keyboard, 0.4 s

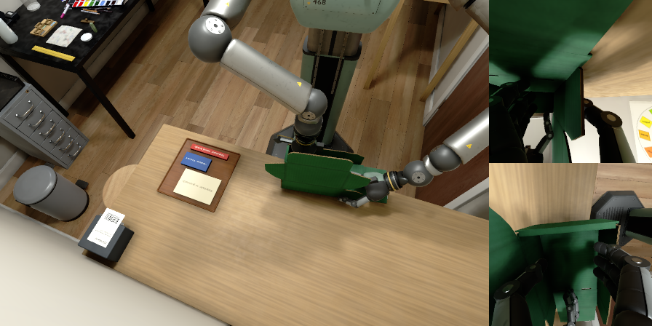R 112 870 463, -1 100 0, 23 0 97, 72, tips 0 -46 145, 23 44 146, 0 44 146, -23 44 147. L 240 918 355, -82 57 -4, 1 -5 -100, 52, tips 0 8 143, 23 -68 142, 0 -62 147, -23 -62 147. Base. Camera 1774, -8 88 47, 100 9 0

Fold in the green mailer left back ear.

R> d6 f35 s4 q1 x1 L> f1 i1 x1
